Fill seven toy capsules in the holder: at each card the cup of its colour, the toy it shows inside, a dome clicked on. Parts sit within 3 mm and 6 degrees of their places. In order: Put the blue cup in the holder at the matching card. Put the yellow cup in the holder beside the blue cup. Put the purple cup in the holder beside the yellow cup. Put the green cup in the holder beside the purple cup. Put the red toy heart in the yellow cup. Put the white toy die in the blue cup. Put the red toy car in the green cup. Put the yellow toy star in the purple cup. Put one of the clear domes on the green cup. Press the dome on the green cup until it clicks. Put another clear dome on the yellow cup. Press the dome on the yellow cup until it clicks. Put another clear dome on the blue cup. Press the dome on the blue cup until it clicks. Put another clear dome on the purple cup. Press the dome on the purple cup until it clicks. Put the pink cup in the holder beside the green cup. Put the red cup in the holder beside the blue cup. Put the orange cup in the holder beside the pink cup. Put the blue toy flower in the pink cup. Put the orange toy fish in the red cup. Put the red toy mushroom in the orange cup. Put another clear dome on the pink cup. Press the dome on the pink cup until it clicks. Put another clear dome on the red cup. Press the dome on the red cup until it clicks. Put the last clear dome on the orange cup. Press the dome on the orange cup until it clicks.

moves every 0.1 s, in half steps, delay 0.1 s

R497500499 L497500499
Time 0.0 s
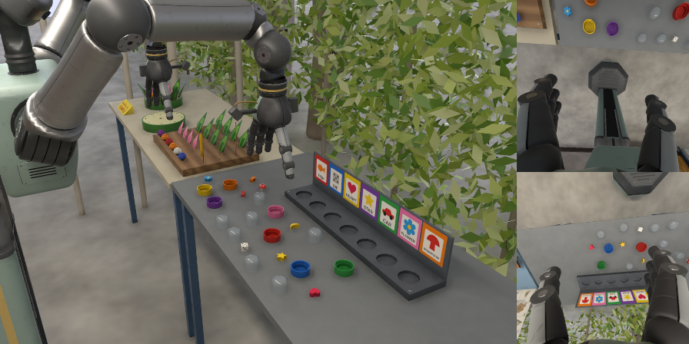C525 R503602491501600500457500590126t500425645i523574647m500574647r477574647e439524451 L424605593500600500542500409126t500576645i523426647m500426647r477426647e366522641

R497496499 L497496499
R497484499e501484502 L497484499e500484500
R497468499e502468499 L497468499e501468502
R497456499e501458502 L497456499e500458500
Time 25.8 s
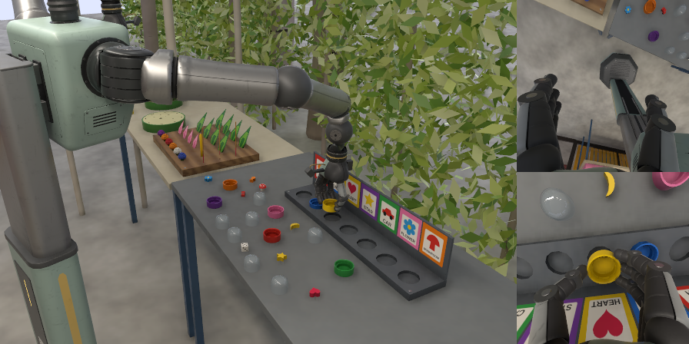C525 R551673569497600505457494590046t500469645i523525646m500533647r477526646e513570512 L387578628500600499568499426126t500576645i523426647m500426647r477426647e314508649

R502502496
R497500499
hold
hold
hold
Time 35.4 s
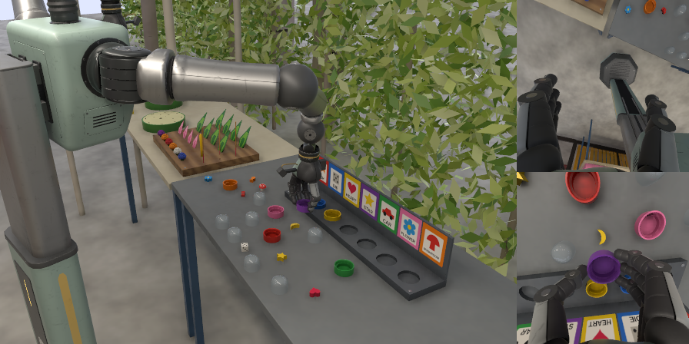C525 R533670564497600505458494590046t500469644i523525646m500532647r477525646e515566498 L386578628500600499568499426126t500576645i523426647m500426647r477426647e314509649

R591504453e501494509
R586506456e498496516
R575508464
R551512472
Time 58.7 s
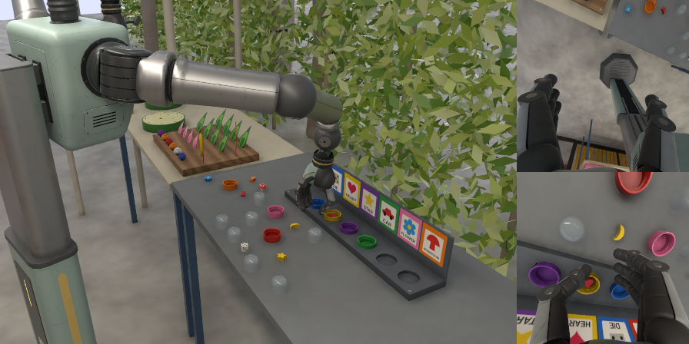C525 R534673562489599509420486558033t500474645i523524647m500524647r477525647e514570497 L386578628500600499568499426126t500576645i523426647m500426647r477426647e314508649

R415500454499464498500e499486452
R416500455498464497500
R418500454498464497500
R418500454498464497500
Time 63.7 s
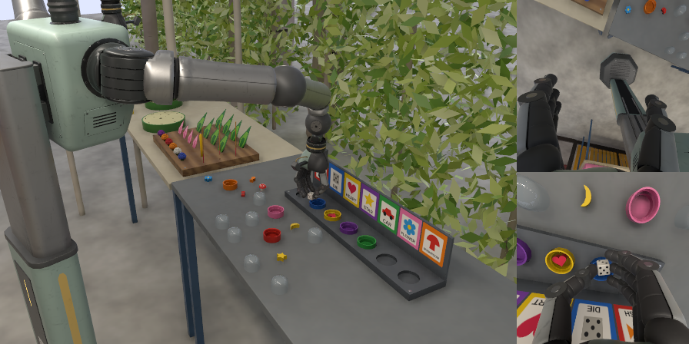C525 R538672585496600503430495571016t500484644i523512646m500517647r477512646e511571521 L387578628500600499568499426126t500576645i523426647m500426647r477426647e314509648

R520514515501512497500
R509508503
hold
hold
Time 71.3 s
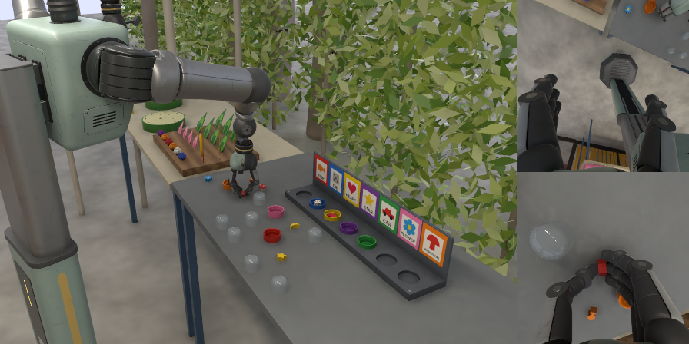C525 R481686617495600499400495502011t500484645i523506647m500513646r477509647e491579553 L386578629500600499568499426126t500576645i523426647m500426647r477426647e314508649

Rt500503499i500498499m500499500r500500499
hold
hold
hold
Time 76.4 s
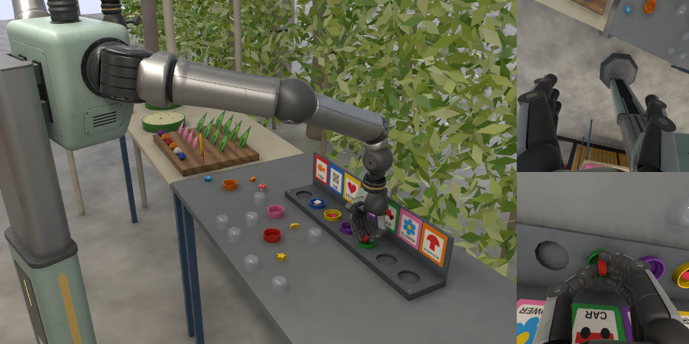C525 R570679532497600503435496576011t500485645i523503646m500513646r477507646e513573498 L387578628500600499568499426126t500576645i523426647m500426647r477426647e314508649

Rm500502500
Rt500496500i500506500m500504500r500506500
R497500499t500496500i500511500m500505500r500508501
Rt500497500i500512500m500503500
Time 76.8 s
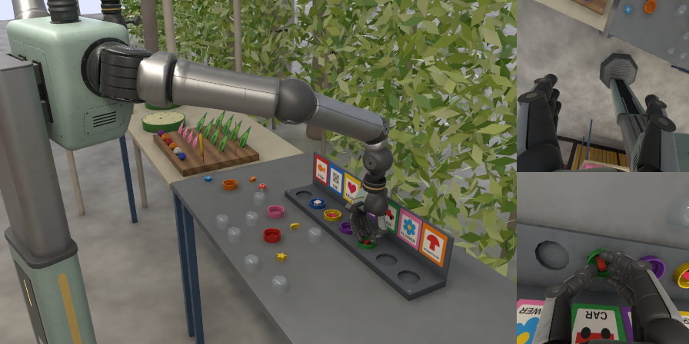C525 R570679532497600503435496576015t500483645i523505646m500515646r477510646e513574498 L387578628500600499568499426126t500576645i523426647m500426647r477426647e314508649

Rt500499500m500501500r500505501
hold
hold
R494484499
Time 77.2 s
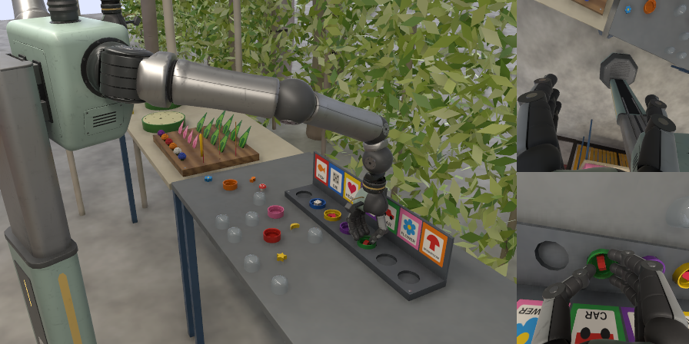C525 R570679532497600503435496576020t500480645i523517646m500518646r477517647e513574498 L387578628500600499568499426126t500576645i523426647m500426647r477426647e314508649

R483470497500502500500t500499500i500503500m500502500r500503500
R450472490500508500500t500495500i500506500m500505500r500506500
R416480482500514500500t500492500i500509500m500509500r500509500
R399486479500518500500
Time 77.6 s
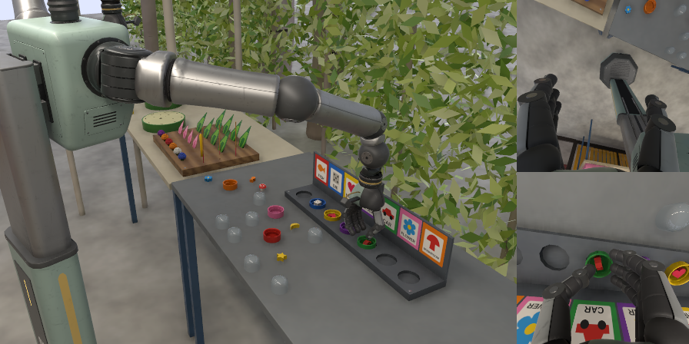C525 R565674532497600503437496578023t500479645i523519646m500519646r477519647e514570489 L387578629500600499568499426126t500576645i523426647m500426647r477426647e314508649

R390494480501520502500t500495500
R388498482501520502500
R389500483500520500500
R389502483500520500500
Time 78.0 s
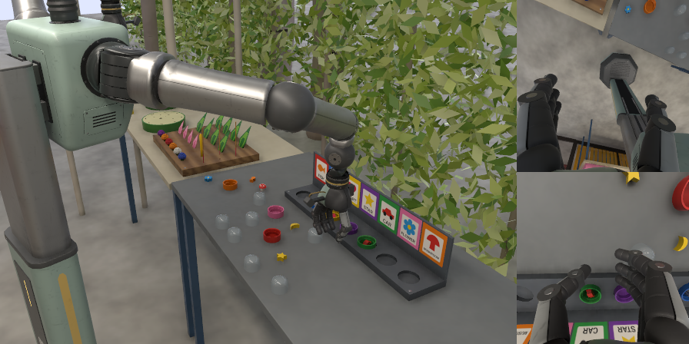C525 R542673527498600504450496586037t500472645i523526646m500527646r477526647e509568468 L386578628500600499568499426126t500576645i523426647m500426647r477426647e314508649

R391504482501520502500
R400508481501520502500
R411510483501518502500
R440512490501512502500
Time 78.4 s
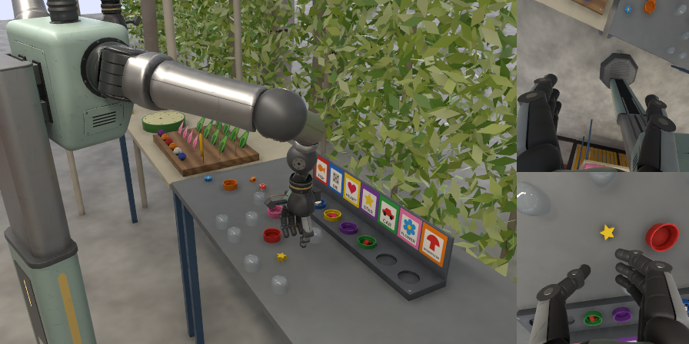C525 R519674523499600504464496593037t500472645i523527646m500527646r477526647e504568457 L386578628500600499568499426126t500576645i523426647m500426647r477426647e315508649

R465514495500506500500
R486510497
R493504497
hold
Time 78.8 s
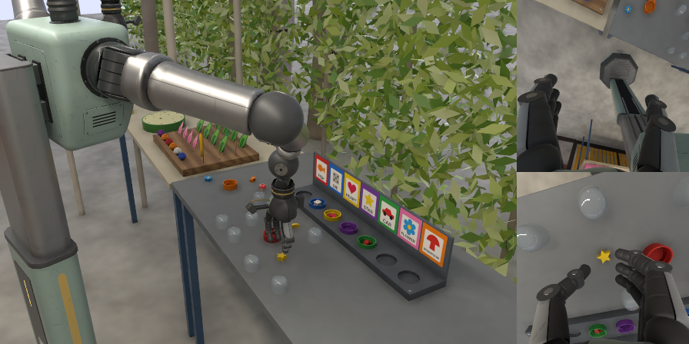C525 R510676522499600505470495595037t500472645i523527646m500527646r477526647e503568455 L387578628500600499568499426126t500576645i523426647m500426647r477426647e314508649

hold
hold
R500500500
hold
R502502499
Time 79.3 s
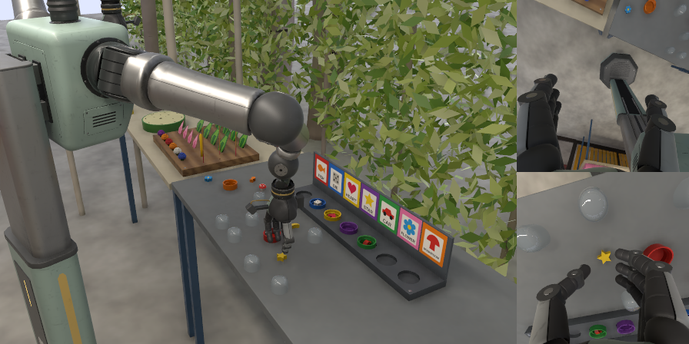C525 R510676522499600505469495595037t500472645i523527646m500527646r477526647e503568455 L387578628500600499568499426126t500576645i523426647m500426647r477426647e314508649

hold
hold
R497500499
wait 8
R496498498
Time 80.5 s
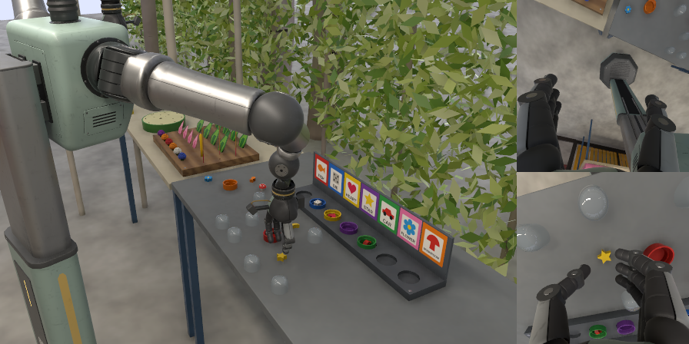C525 R510677522499600505469495595037t500472645i523527646m500527646r477526647e503569455 L387578628500600499568499426126t500576645i523426647m500426647r477426647e314508649

hold
hold
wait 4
R498512501t500501500
R499526503500498500500t500503499i500499500m500499500r500498499
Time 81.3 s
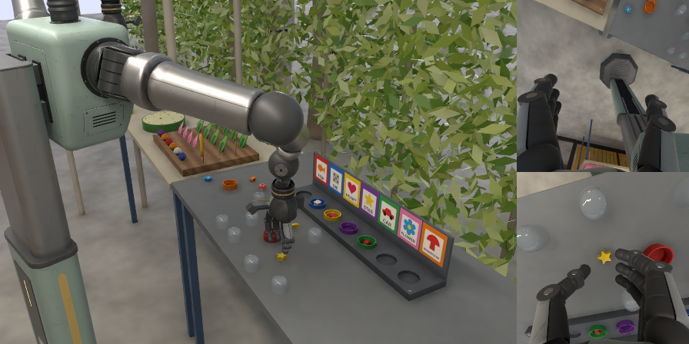C525 R510676522499600505469495595037t500472645i523527646m500527646r477526647e503568455 L387578628500600499568499426126t500576645i523426647m500426647r477426647e314508649

R499538503500496500500t500502500r500498500
R498544501i500500501r500499500
R498536501500498500500t500502500i500499500m500499500r500499500
R499524498t500502500i500498500m500497500r500498500
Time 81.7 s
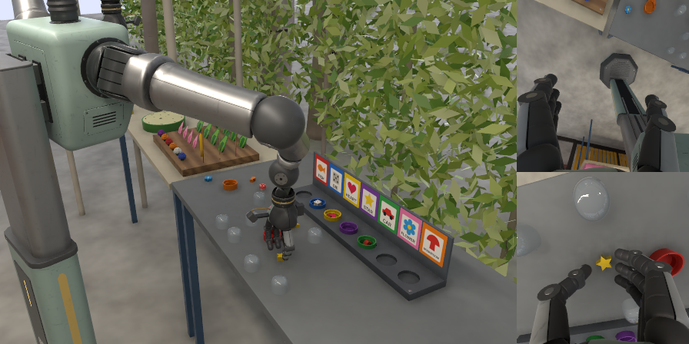C525 R510684523499600504468496595035t500474645i523526646m500526646r477525647e504572458 L387578628500600499568499426126t500576645i523426647m500426647r477426647e314508649

R499510498t500506500i500494500m500494500r500494500
Rt500505500i500491500m500491500r500491500
Rt500505500i500490500m500490500r500495500
Rt500505500i500495500m500495500r500495500
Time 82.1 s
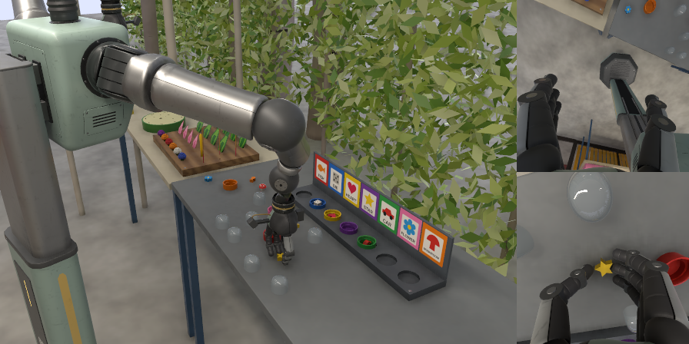C525 R510687523499600504467496594026t500478645i523522647m500521646r477520647e504573459 L386578628500600499568499426126t500576645i523426647m500426647r477426647e314508649

Rt500501500i500500499m500499500r500499500
Rt500503499i500501500m500499499
hold
Rt500504499i500499500m500496499r500499500
R497498499
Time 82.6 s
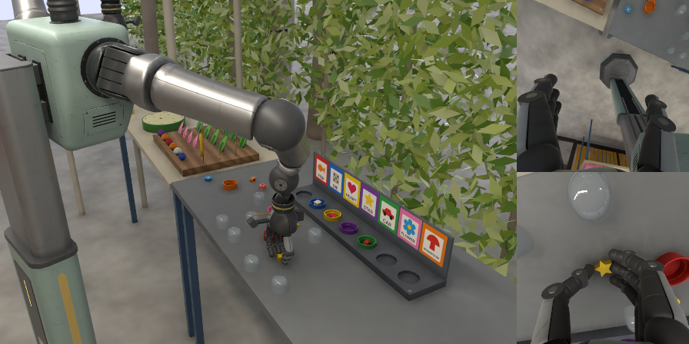C525 R510687523499600504467496594024t500479645i523517646m500521647r477517647e504573459 L387578628500600499568499426126t500576645i523426647m500426647r477426647e314508649

R498486501
R504470502
R518452509
R535440520
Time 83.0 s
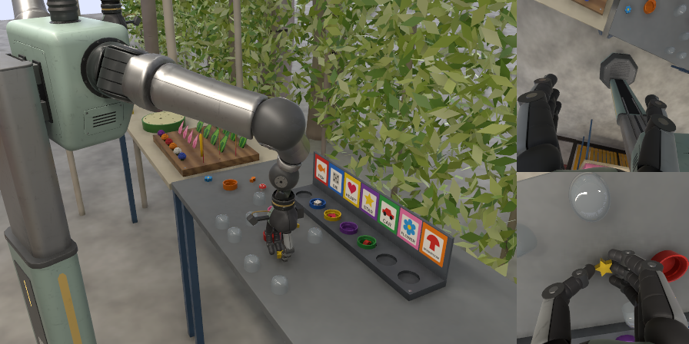C525 R510684523499600504467496594024t500479645i523517646m500521647r477516647e504572458 L387578628500600499568499426126t500576645i523426647m500426647r477426647e314508649

R556450532
R572466543e522490543
R582480546e526496560
R585490546e524500564
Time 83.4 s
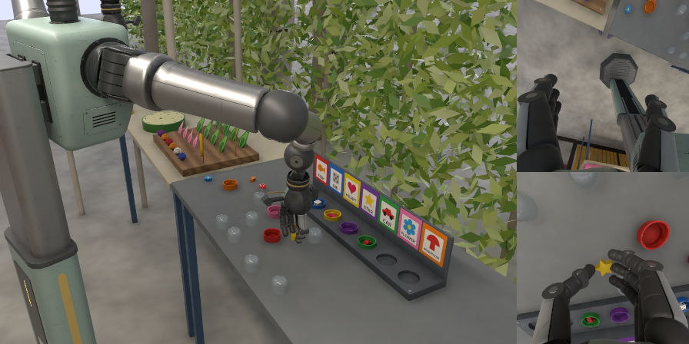C525 R522673529499600504467495594024t500479645i523517646m500521647r477516646e507569463 L386578628500600499568499426126t500576645i523426647m500426647r477426647e314509649

R583498548
R582500546
R585502546
R582504546
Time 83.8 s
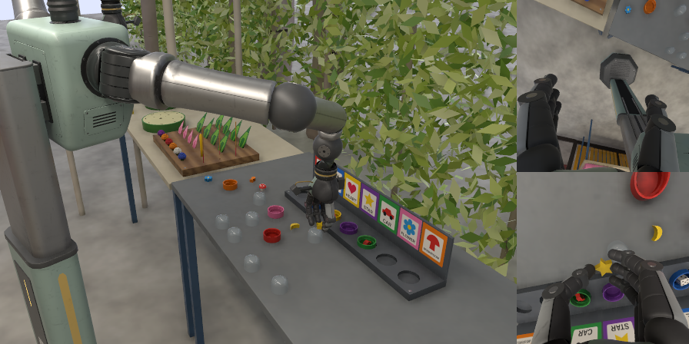C525 R541672540498600504467495594024t500479645i523517646m500521647r477516646e512570478 L387578628500600499568499426126t500576645i523426647m500426647r477426647e314508649

R573506540
R561506533
R542508522
R524508510
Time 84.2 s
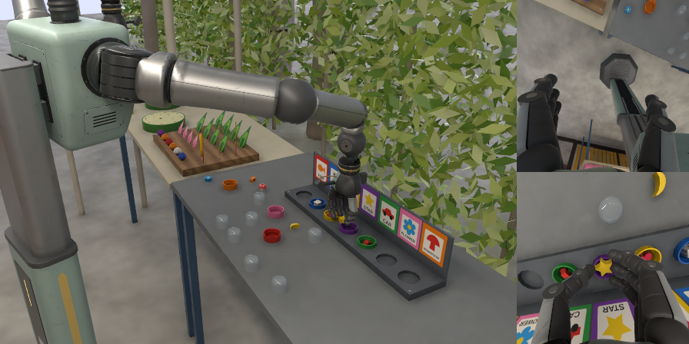C525 R557673549498600504467495594024t500479645i523517646m500521647r477516646e514572496 L387578628500600499568499426126t500576645i523426647m500426647r477426647e314508649

R509506503
hold
R499500498
hold
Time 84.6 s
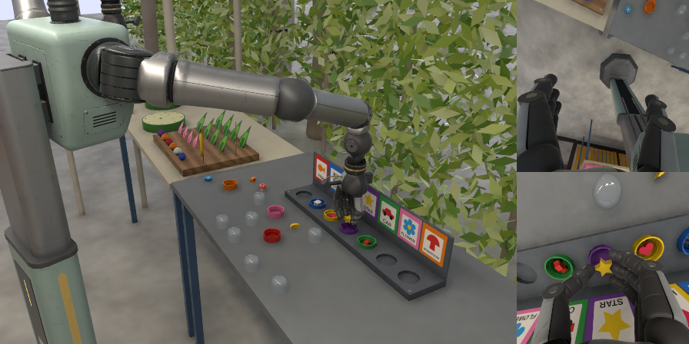C525 R561674551499600504467496594024t500479645i523517646m500521647r477516646e513573501 L386578628500600499568499426126t500576645i523426647m500426647r477426647e314508649

hold
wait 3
R499510498
R500520500
R500522500
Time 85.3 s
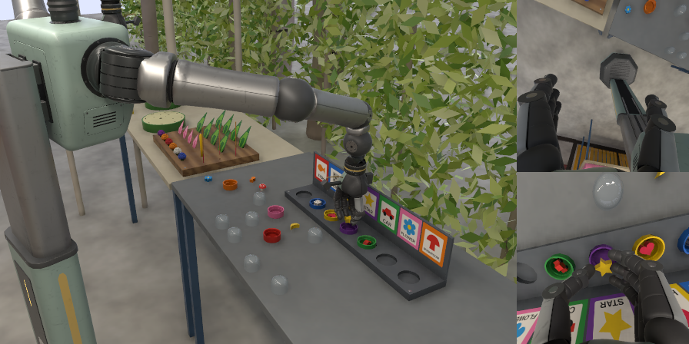C525 R561675551499600504467496594024t500479645i523517646m500521647r477516646e513574501 L386578628500600499568499426126t500576645i523426647m500426647r477426647e314508649

R499518498t500502500m500496499
Rt500501500m500499500
R499502498t500499500m500501500
Ri500501500r500501500
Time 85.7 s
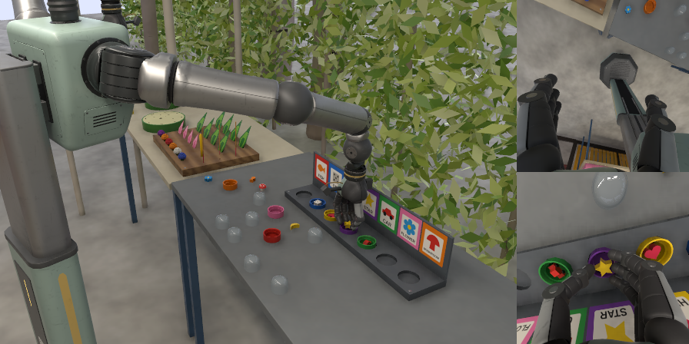C525 R561679551499600504467496594024t500479645i523517646m500521647r477516646e513576503 L387578628500600499568499426126t500576645i523426647m500426647r477426647e314508649

Rt500499500i500502500m500501500r500502500
Rt500499500m500501500
Rt500497500i500504500m500503500r500504500
Rt500496500i500504500m500504500r500504500
Rm500502500
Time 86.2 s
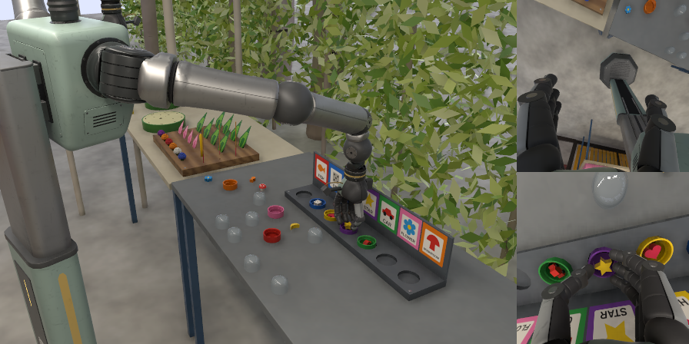C525 R561679551499600504467496594028t500477645i523519646m500523648r477518647e513576503 L386578628500600499568499426126t500576645i523426647m500426647r477426647e314508649

hold
Rt500500499i500502500m500499499r500503500
hold
Rm500499499
Rm500499500
hold
R497498499
R495486496
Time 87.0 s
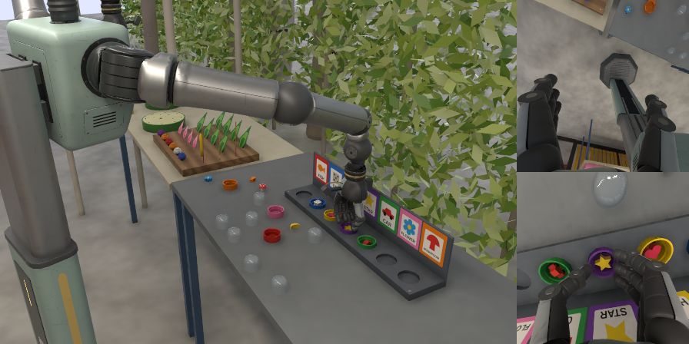C525 R561678551499600504467496594031t500475645i523523646m500524647r477523647e513576503 L386578628500600499568499426126t500576645i523426647m500426647r477426647e314508649

R488472493t500498500i500502500m500502500r500502500
R459472479t500494500i500506500m500505500r500506500e506476441
R428482462501498502500t500491500i500509500m500509500r500509500e501478410
R411490451501496502500t500489500i500511500m500511500r500511500
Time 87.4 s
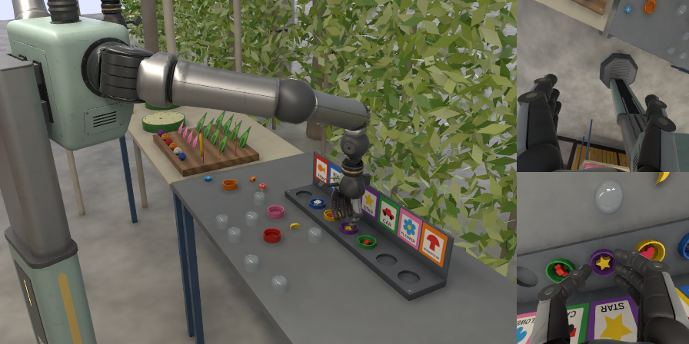C525 R557674549499600504467496594034t500474645i523525646m500525647r477525647e514573495 L387578629500600499568499426126t500576645i523426647m500426647r477426647e314508649

R407494449500494500500t500491500i500509500
R406496450
R405498453501496502500
R405500453499494503500
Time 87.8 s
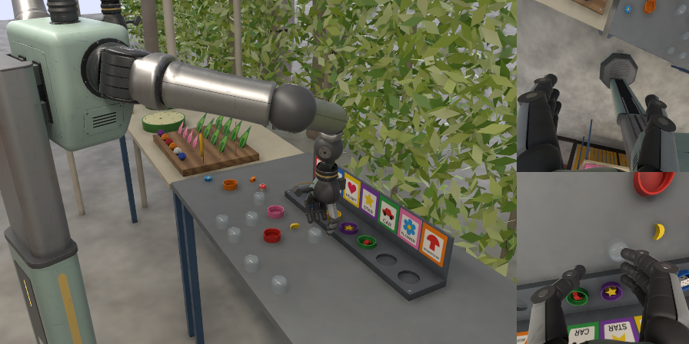C525 R537673538499600504464496593054t500464645i523535646m500535647r477535647e511570474 L386578628500600499568499426126t500576645i523426647m500426647r477426647e314509648

R407500452m500501500r500501500
R406500450500496500500
R406500450501494502500e476486446
R406500450501494502500
